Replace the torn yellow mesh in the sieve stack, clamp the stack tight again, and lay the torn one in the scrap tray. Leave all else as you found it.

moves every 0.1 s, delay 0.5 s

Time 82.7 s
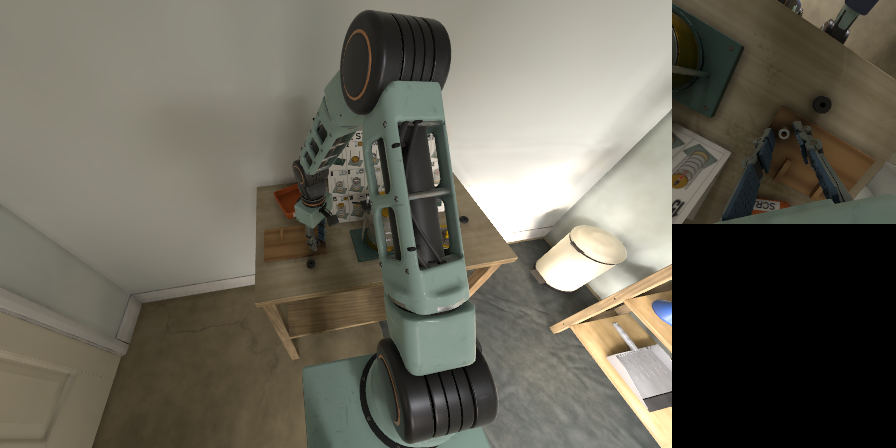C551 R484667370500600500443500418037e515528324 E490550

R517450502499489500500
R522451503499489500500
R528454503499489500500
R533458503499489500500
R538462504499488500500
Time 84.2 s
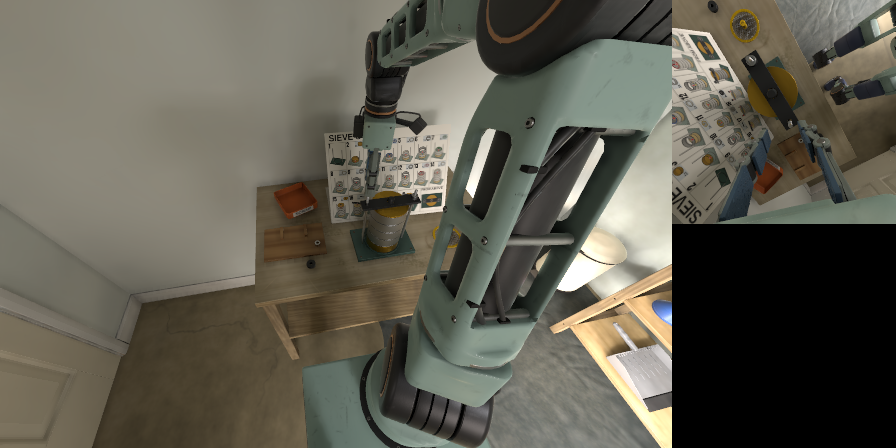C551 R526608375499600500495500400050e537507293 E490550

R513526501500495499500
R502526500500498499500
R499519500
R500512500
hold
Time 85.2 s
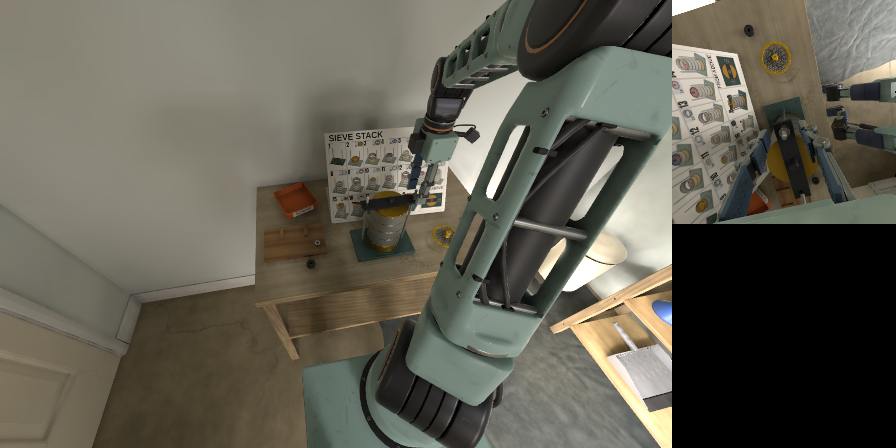C551 R554621378500600499519500402050e546512300 E490550

R500500500500500500460
hold
hold
hold
R500500500500500500462
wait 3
R500498500
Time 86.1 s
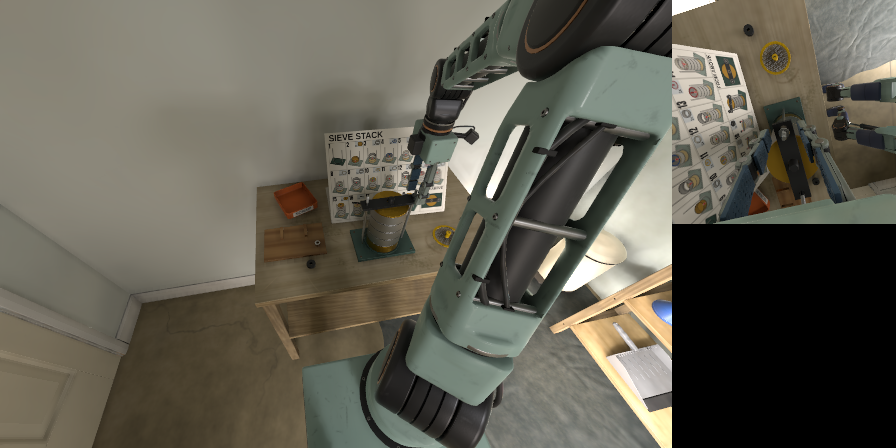C551 R554620378500600500519500402036e546512300 E490550

R500490500
R500480500
R501474499500499500500
R505476497500498500500
R515489490500497500500
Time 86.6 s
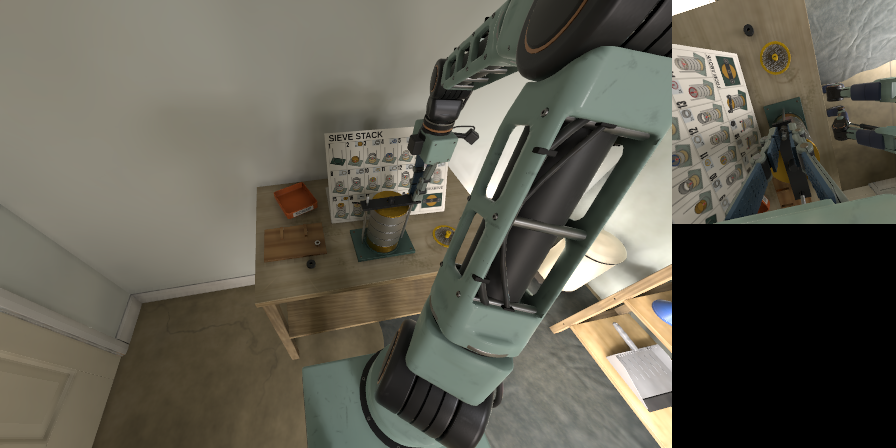C551 R554620378500600500519500402017e546512300 E490550

R524505483500496500500
R530521479500495500500
R531532478500495500500
R528540480499496500500
R524543483500496500500
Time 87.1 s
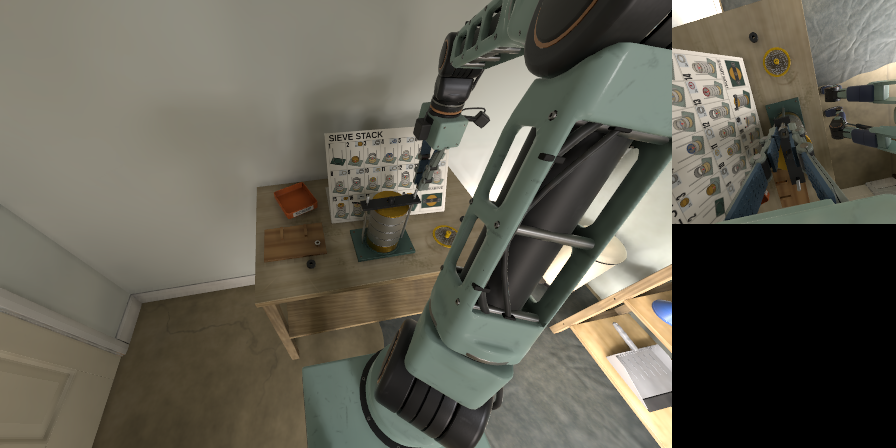C551 R557610376500600500522500402017e545509295 E490550

R519546487500495499500
R516549488500495499500
R513550491500495500500
R510550493501495500500e523518518
R507550495501496499500e522520520
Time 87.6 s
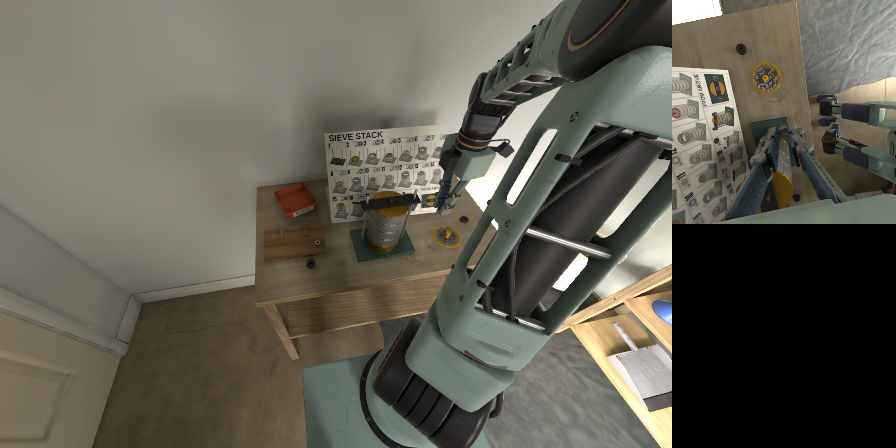C551 R572627366499600500530500405017e551511294 E490550

R504549497500496499500e518522522
R501538498500496500500e512518519
R500526499501496500500
R500517500
R500512500
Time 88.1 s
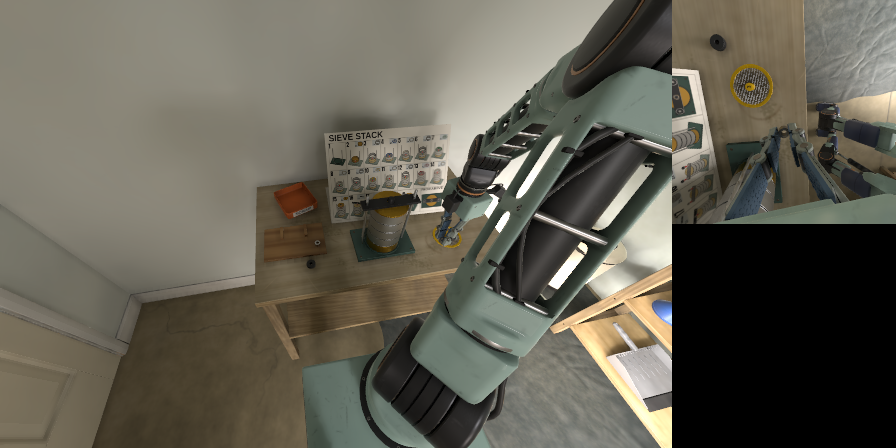C551 R579655361500600500538500408017e562520305 E490550

R500505500
R500502500
hold
hold
R500502500500500500518
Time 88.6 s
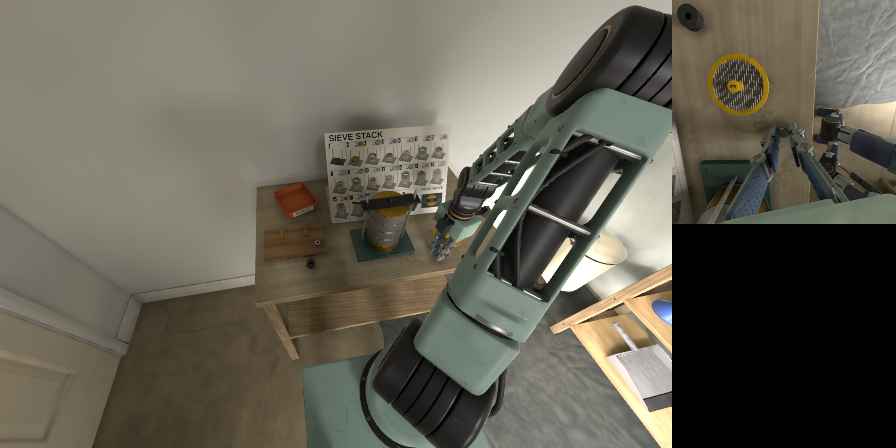C551 R579669361500600500543500410017e567527312 E490550

hold
hold
hold
R501494500500500500516
R501483500
R500469500500502500500
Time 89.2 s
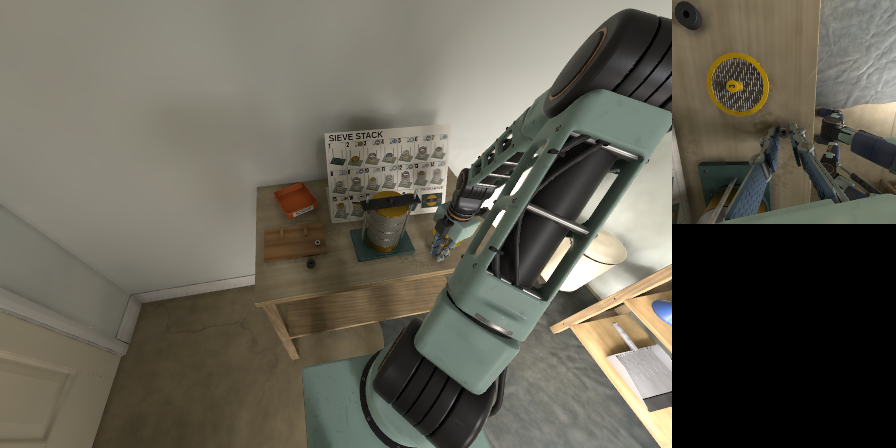C551 R579670361500600500543500410030e567527312 E490550

R498458500500503500500
R497450501500504500500
R495447502499504500500
R493447503499504500500
R490449504500504501500
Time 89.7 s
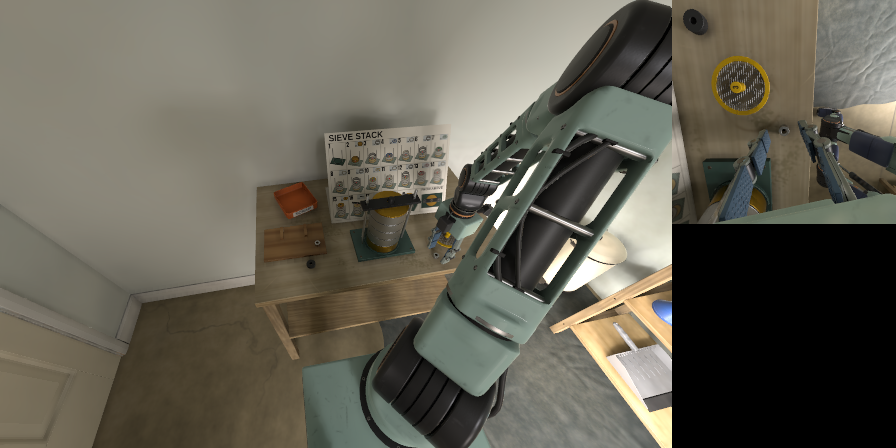C551 R579662361500600500542500409051e565523308 E490550

R486449505500505501500
R482452507499504500500
R476454509499504500500
R470458511499504500500
R464466513499504501500
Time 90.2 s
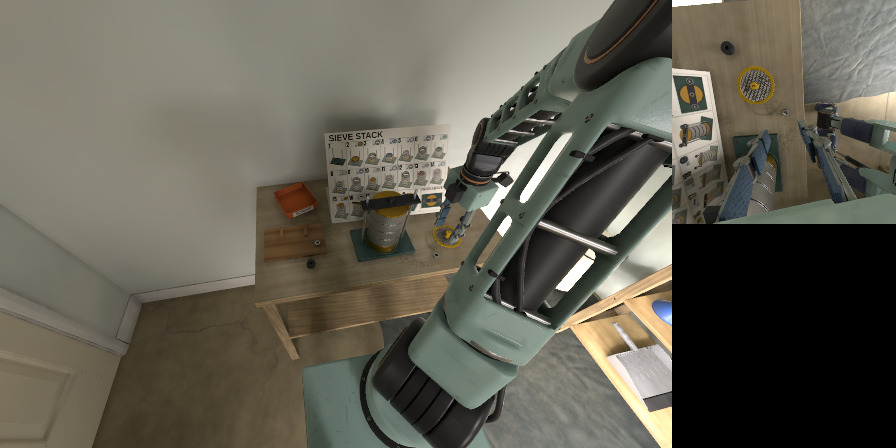C551 R576634362500600501536501407051e554512294 E490550

R457475515500504501500
R453488516500504500500
R451502517500504500500
R458516515500504501500
R469526511500504501500
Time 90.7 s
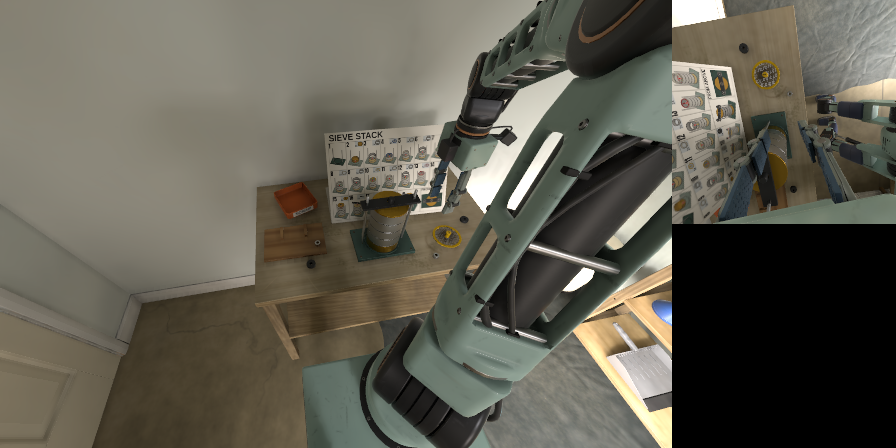C551 R562611367500600500528500404051e544507288 E490550

R482529506500503500500
R492526503
R498520501
R501515500
R501509499
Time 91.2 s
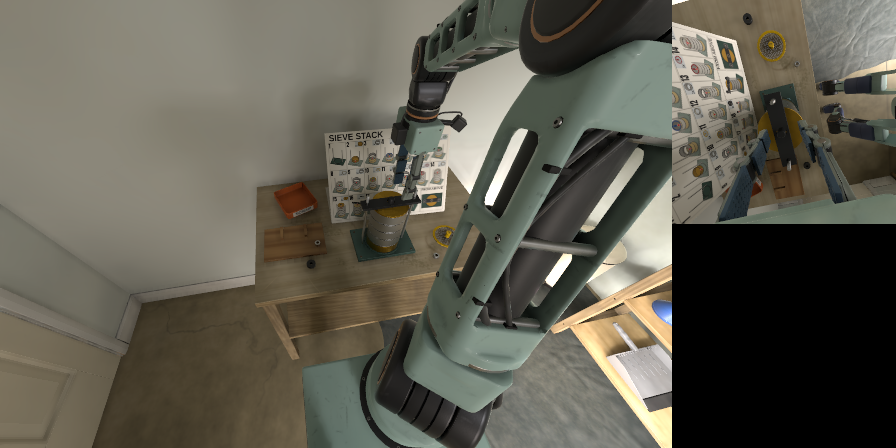C551 R539614374500600500521500402051e541508294 E490550

hold
R500501500
hold
hold
R500500500
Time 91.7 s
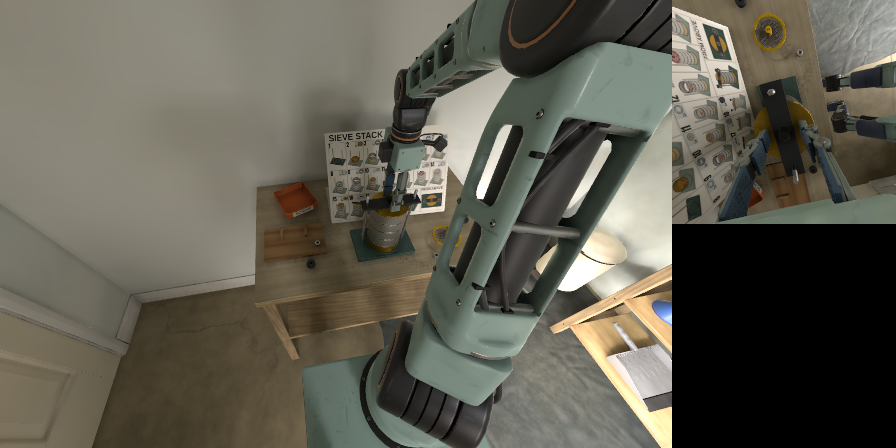C551 R537624375500600500519500402051e542510299 E490550

R500499500500500500473
hold
hold
R500500501
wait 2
R500498500
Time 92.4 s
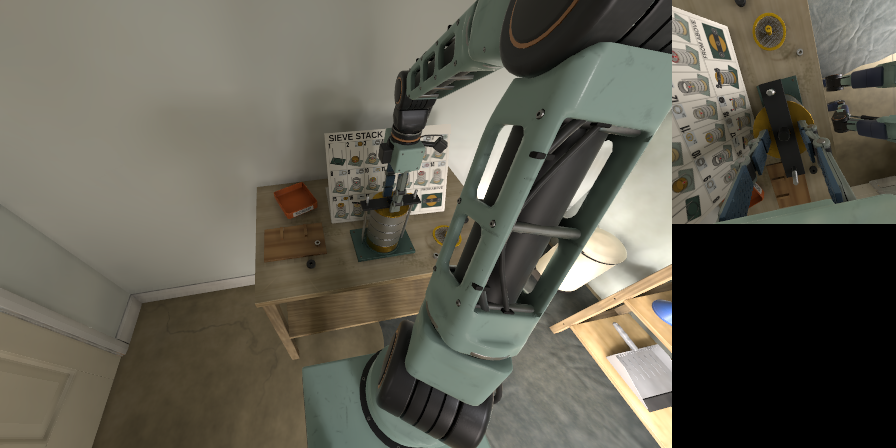C551 R537624375500600500519500402041e542510298 E490550

R500490500
R500480500
R500472500
R498469500
R486475502
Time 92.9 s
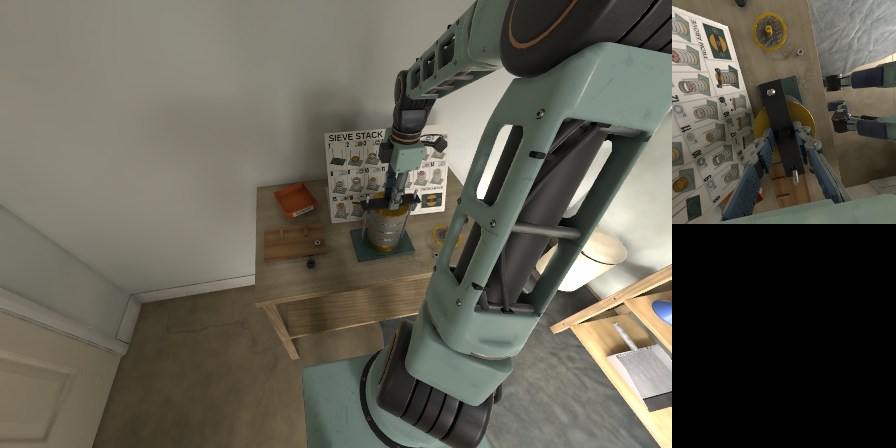C551 R537623375500600500519500402033e542510298 E490550

R472485504
R459495506
R451501507
R448507507
R449512507500501501500
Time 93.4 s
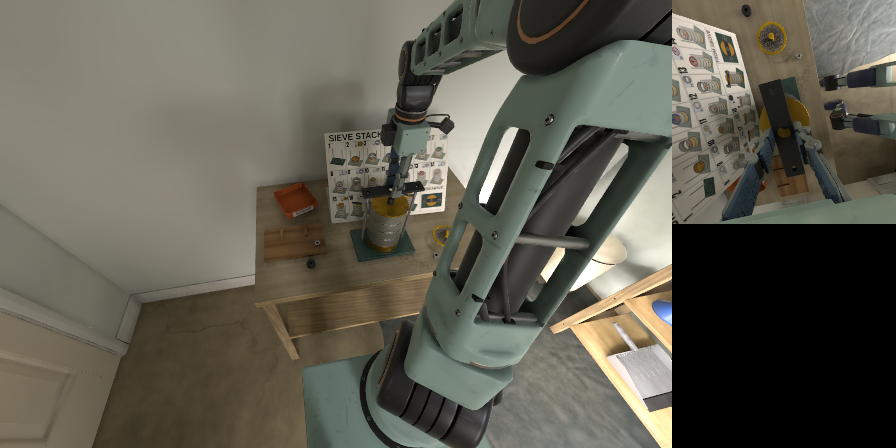C551 R534610375500600501519501402033e539508293 E490550

R450516507
R451520507
R453522507
R455525506
R457529506
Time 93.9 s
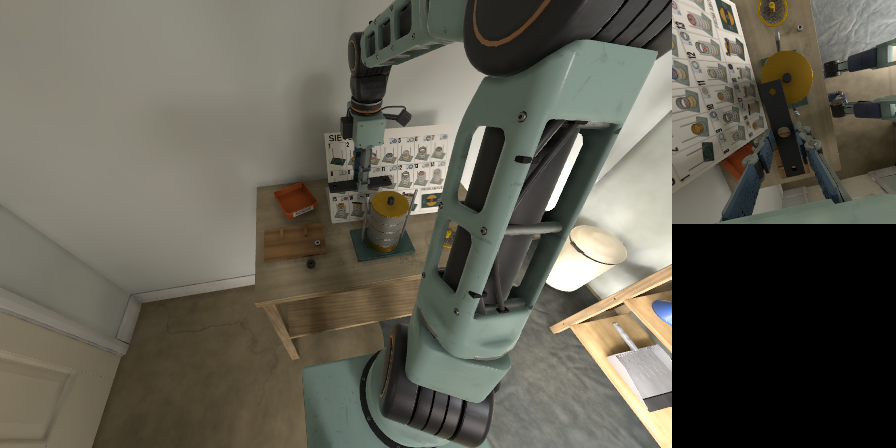C551 R509611378501600500519500402033e534510300 E490550

R459532506
R463536505
R466540504
R470543504
R476545503
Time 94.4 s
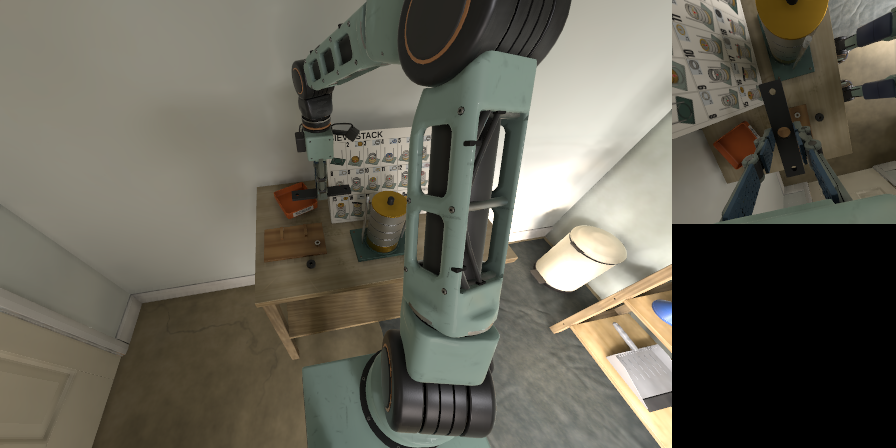C551 R484624382500600499518499402033e525518314 E490550

R483547502
R490546502
R495536501
R498526500
R500517500
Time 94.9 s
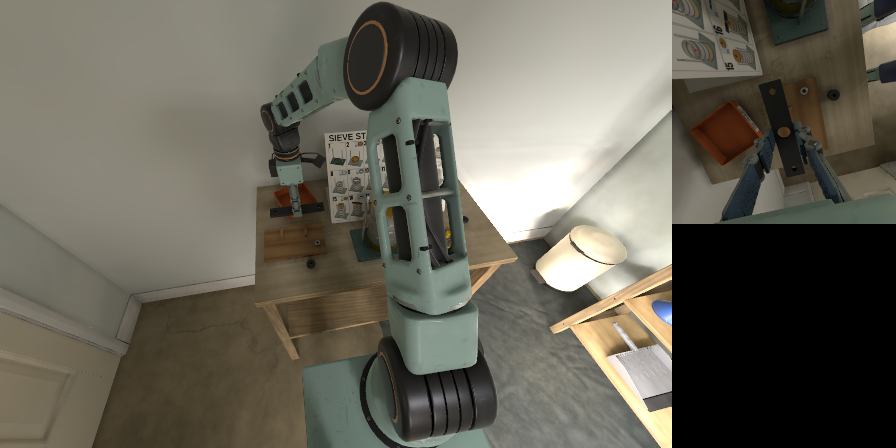C551 R466647384500600499518499402033e514531327 E490550

R501511500
R501505500
R500502500
hold
hold
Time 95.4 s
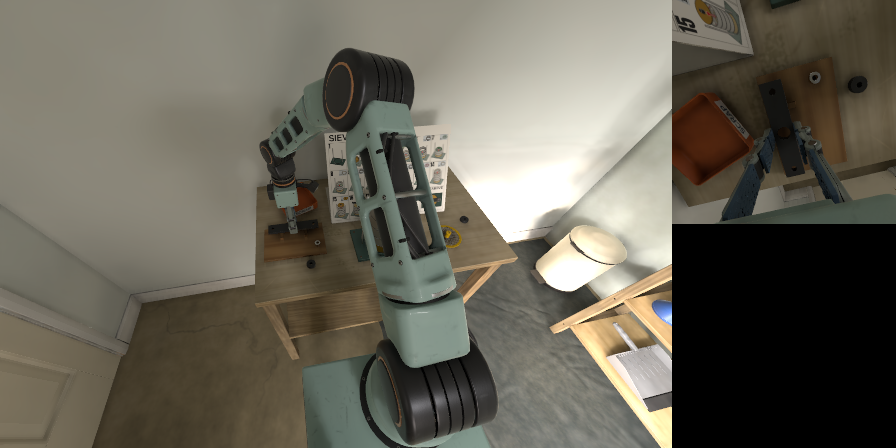C551 R463665384500600500518500402033e509540334 E490550

R500501500
R500501500500500500518
hold
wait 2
R500499500
hold
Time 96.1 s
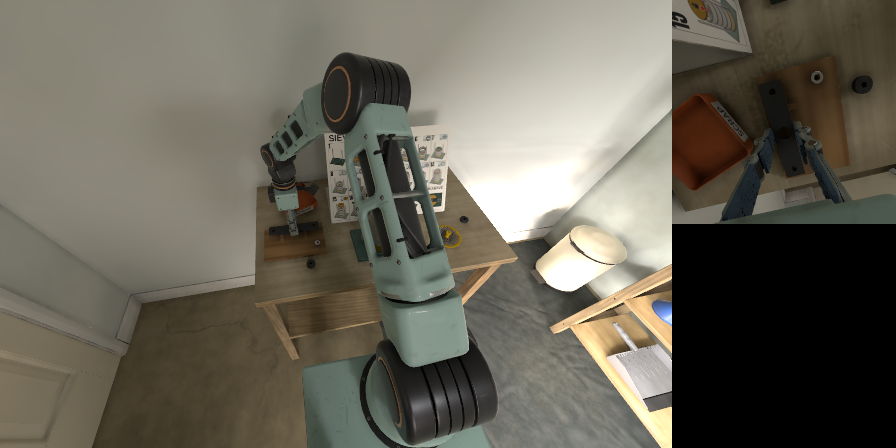C551 R463666384500600500518500402033e509540334 E490550

R500498500500500500540
R500489500500500500540
R501477500500500500540
R505464499500500500540
R511455499500500500540
R518453497499500500529
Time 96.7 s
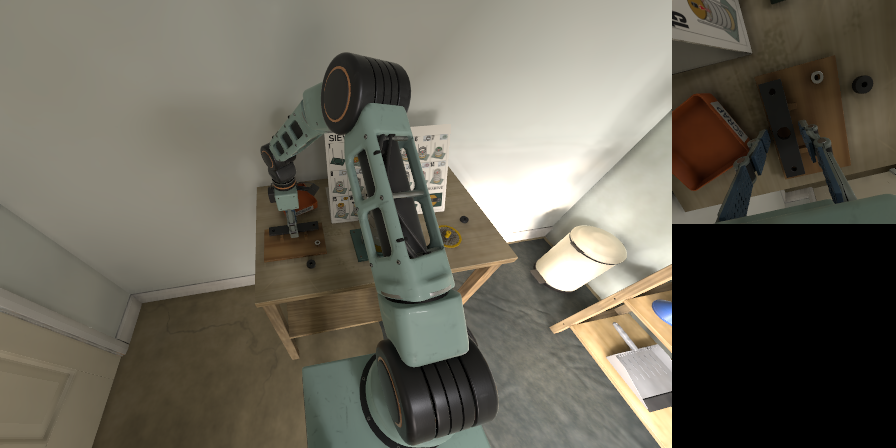C551 R463666384500600500518500402053e509540334 E490550

R524454496e523476480
R530457496e524477479
R535460496
R537465495
R540468495
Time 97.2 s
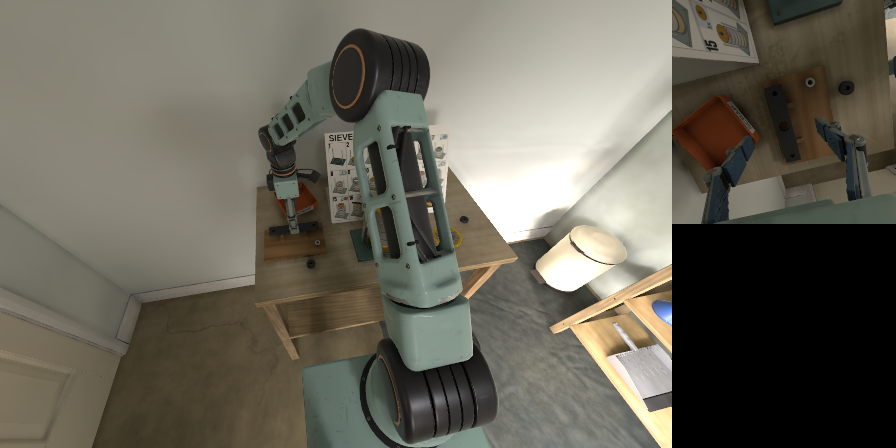C551 R466649384500600501519501402118e515529326 E490550

R543470494
R545473494
R547476493
R547479494
R549483493
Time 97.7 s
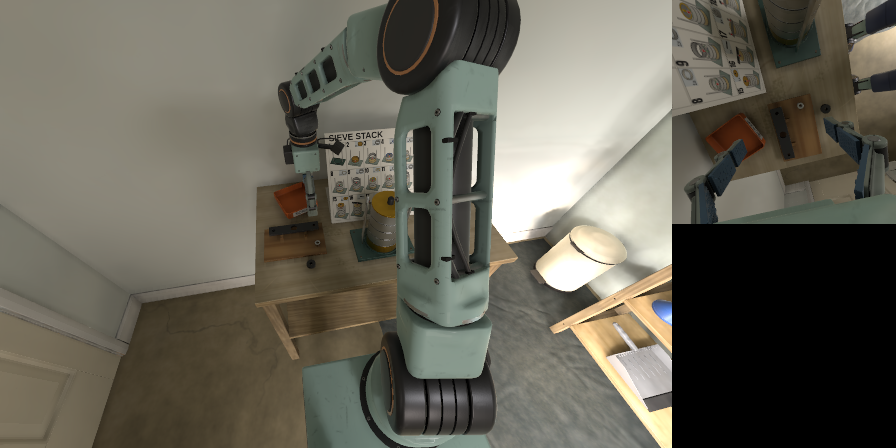C551 R484627381500600500518500402125e527517313 E490550

R550486493
R550492493
R550499493
R543510495
R532520496500499499500
